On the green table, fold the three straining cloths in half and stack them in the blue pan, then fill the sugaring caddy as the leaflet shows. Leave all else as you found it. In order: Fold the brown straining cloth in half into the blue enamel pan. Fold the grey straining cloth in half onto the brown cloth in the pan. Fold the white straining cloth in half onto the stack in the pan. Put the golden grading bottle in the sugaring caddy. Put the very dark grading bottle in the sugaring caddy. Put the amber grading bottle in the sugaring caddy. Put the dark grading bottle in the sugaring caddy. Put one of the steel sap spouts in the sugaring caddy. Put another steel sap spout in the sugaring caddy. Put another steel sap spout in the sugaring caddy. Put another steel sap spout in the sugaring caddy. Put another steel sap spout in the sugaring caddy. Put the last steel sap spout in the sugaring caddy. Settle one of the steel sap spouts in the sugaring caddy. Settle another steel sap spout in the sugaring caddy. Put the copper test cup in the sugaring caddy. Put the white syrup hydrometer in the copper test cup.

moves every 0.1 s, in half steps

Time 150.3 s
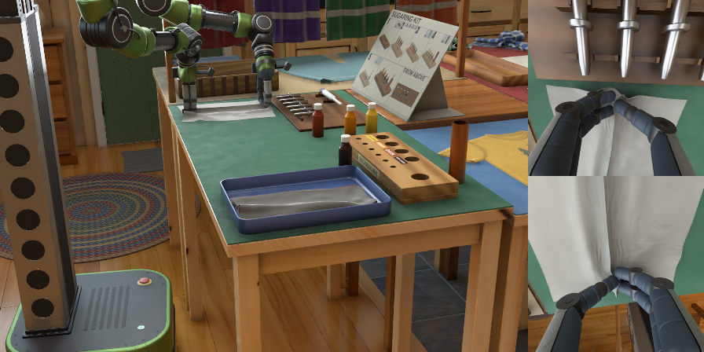C521 R438638766500600497518497402000t500496642i512506644m488508644e400560676 L498638776499600502518502402000t500505642i512491644m488491645e415554773

R495452494511500502500 L498450496503500499500
R496450492513500502500 L498448496504500501500
R498448492513500502500 L499448494
R500448490513498502500 L499448494504500501500
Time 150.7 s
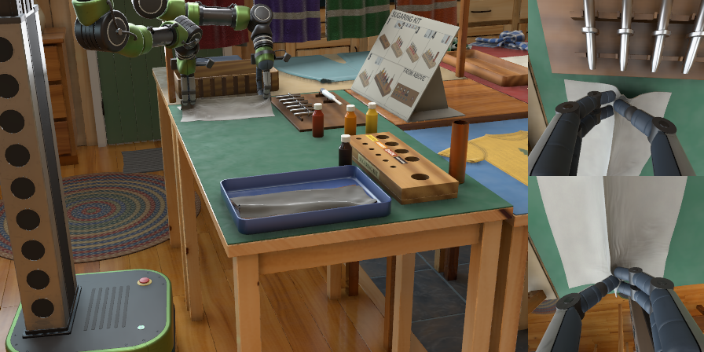C521 R438630765499600503517504402000t500496642i512506644m488508644e398561672 L497630776499600504518504402000t500505642i512491644m488492645e412555772

R500448490513498502500 L500448493504498501500
R501450488515498503500 L500448493506498502500
R499450487515498503500 L501448491506498502500
R500450483515498503500 L500448490506498502500
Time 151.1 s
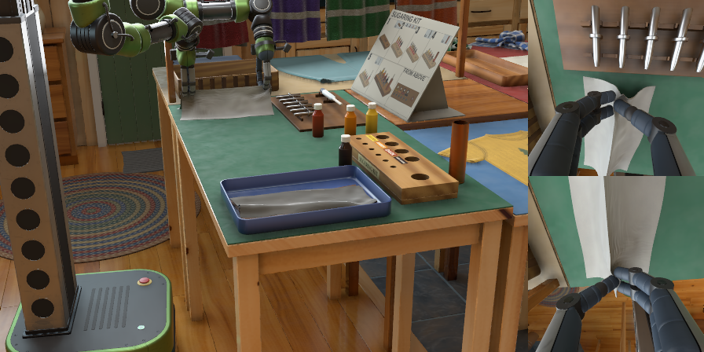C521 R438622764498599511518511402000t500496642i512506644m488508644e396562668 L498622775499600506519506402000t500505642i512491644m488492645e411556771

R502450480517498504500 L500448486506498502500
R501450477517496504500 L501450484507496500500
R503456471517496504500 L502454480509496501500
R504460469515496503500 L504460476
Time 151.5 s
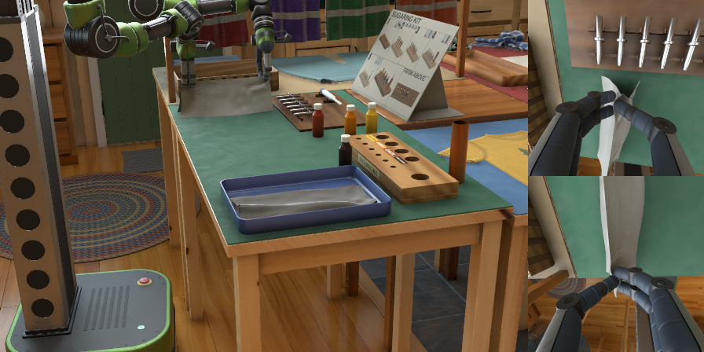C521 R439615761496598519520520404000t500496642i512506644m488508644e394563663 L498615773498599510520510403000t500505642i512491644m488492645e410556769

R505468462515496503500 L505466472506496502500
R506472460513498502500 L506472467
R507478459511498502500 L507476466
R506484460511498502500 L505482465502498501500
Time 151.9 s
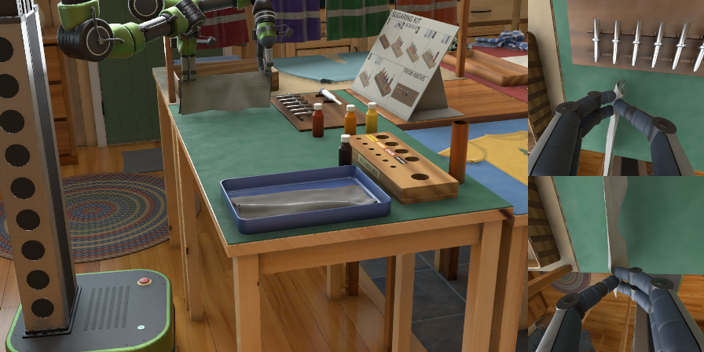C521 R440610755494596526521527406000t500496642i512506644m488507644e391564658 L499610769497599512522513403000t500505642i512491644m488492645e411556768

R505488465 L504488469503498499500
R502492472506498502500 L504492476
R501496481 Lm500517492
hold
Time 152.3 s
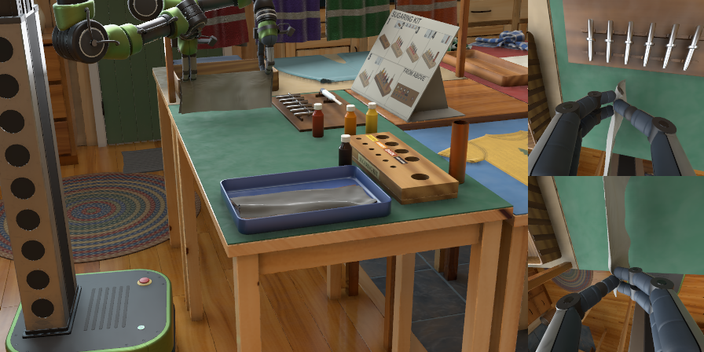C521 R441609751493595530521531407000t500496642i512506644m488507644e389564655 L500609765497599513523514404000t500505642i512492644m488492645e411556766

L499498497
hold
hold
hold
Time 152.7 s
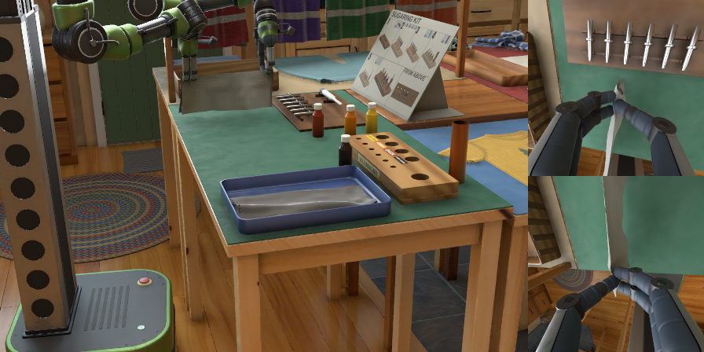C521 R441609750493595530521531407000t500496642i512506644m488507644e389564655 L500609764497599514523514404000t500505642i512492644m488492645e411556766

hold
hold
hold
hold
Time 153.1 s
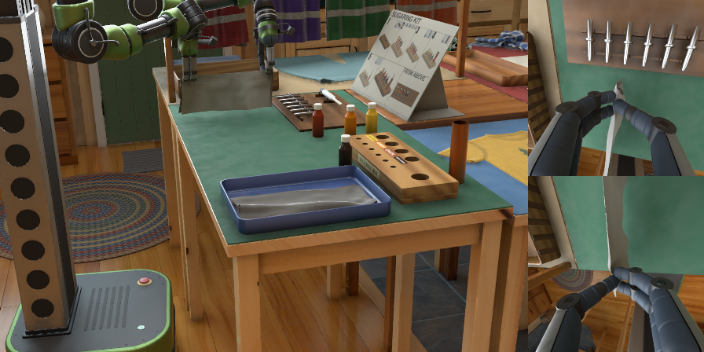C521 R441609750493595530521531407000t500496642i512506644m488507644e389564655 L500609764497599513523514404000t500505642i512492644m488492645e411556766

hold
hold
hold
hold
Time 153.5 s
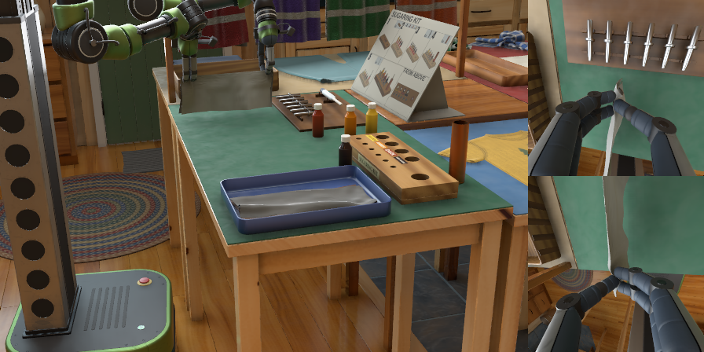C521 R441609750493595530521531407000t500496642i512506644m488507644e389564655 L500609764497599513523514404000t500505642i512492644m488492645e411556766

hold
hold
hold
hold
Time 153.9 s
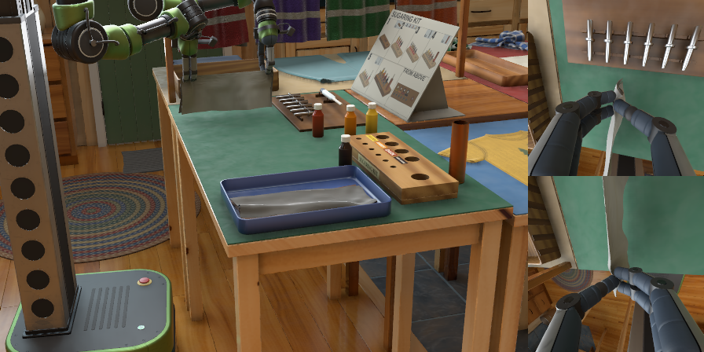C521 R441609750493595530521531407000t500496642i512506644m488507644e389564655 L500609764497599513523514404000t500505642i512492644m488492645e411556766

B501496500
B501489500
B502481500
B503474500
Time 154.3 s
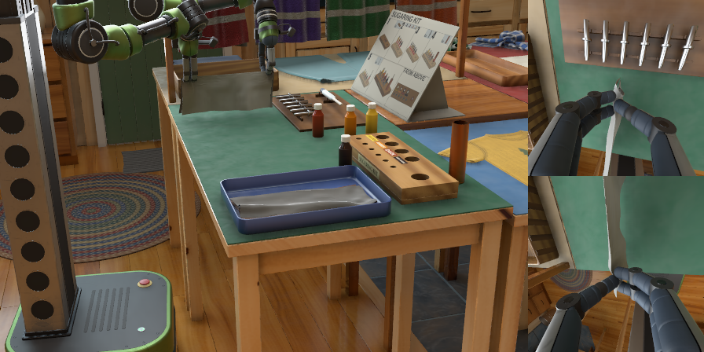C521 R442609748493595530521530407000t500496642i512506644m488507644e390564651 L500609762497599513523513404000t500505642i512492644m488492645e412556762

B504467500
B504460500
B505453500
B506448500
